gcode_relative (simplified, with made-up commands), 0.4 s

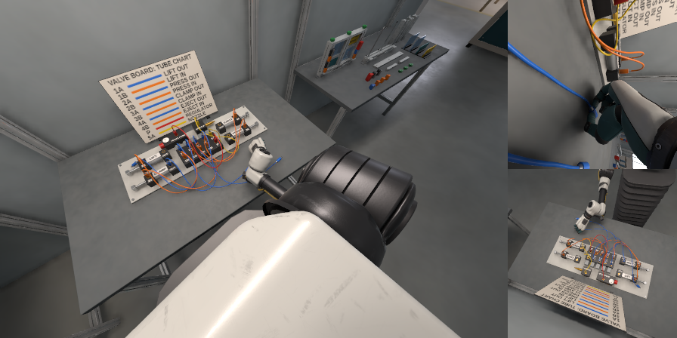R 356 -431 1, -6 -61 -79, 99 -11 0, 2, tips 18 34 106, 19 58 108, 7 44 68, -10 40 61, -21 40 55. Base. Head -45 60. Camera 38 -51 695, 35 -35 -87, -71 -71 0

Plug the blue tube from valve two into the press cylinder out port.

G91 G1 X0.2 Y7.0 Z58.0 A7.4 B-1.5 C-1.6 S0.0
M100 (thumb) 0.0 -2.0 2.0
M100 (index) -0.2 1.5 1.8
M100 (middle) 0.0 0.1 -3.7
M100 (ring) 0.1 0.5 -2.5
M100 (little) -0.6 1.3 -2.5
